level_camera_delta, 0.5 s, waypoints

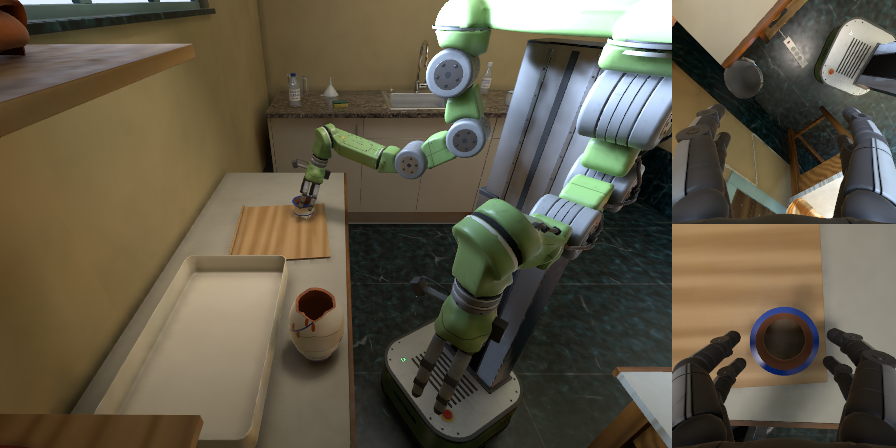R -117 625 1080, -34 94 -2, -4 0 100, 97, tips 18 -57 147, 18 56 146, -18 56 147, -18 -56 147. L 184 485 308, 0 100 1, 67 0 74, 126, tips 18 74 147, 18 -74 147, -18 -74 147, -18 74 147. Base. Camera 701, 0 57 82, 100 1 0

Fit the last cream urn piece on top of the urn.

R490528499500500501485t500507499i500492500m500493499r500507499 L500500500 B500500500
